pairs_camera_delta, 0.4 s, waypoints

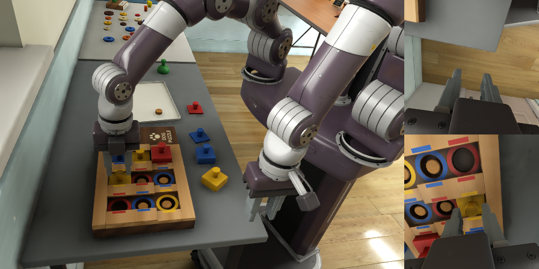R -197 79 723, -12 79 59, -97 3 -23, 33. L 118 157 620, -12 79 60, 97 -3 23, 33. Base. Camera 603, 12 -79 -60

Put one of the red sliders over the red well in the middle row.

R: position x=-5 y=-52 z=+28 rotation rx=-1.6 ry=+4.5 rz=+3.6 grip=+6 | L: position x=+0 y=+0 z=+0 rotation rx=-0.1 ry=+0.0 rz=+0.0 | base forward=+0 left=+0 turn_left=+0.0
